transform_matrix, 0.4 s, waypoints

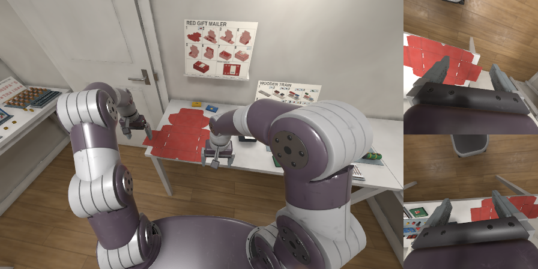R 346 -44 273, 0 0 -100, 0 100 0, 94. L 487 326 258, 0 0 -100, 0 100 0, 94. Base. Head 2 49. Camera 17 2 822, 66 3 -75, 4 -100 0
right matrix: -1.000 0.000 0.001 0.346 0.000 1.000 0.001 -0.044 -0.001 0.001 -1.000 0.273; gripper: 0.094
left matrix: -1.000 0.000 0.000 0.487 0.000 1.000 0.001 0.326 0.000 0.001 -1.000 0.258; gripper: 0.094
base: 0.000 0.000 0.000
head: 0.043 0.851

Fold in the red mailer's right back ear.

right matrix: -1.000 0.000 -0.001 0.347 0.000 1.000 -0.001 -0.043 0.001 -0.001 -1.000 0.273
left matrix: -1.000 0.000 -0.001 0.488 0.000 1.000 -0.001 0.327 0.001 -0.001 -1.000 0.257
base: 0.078 0.063 -0.031
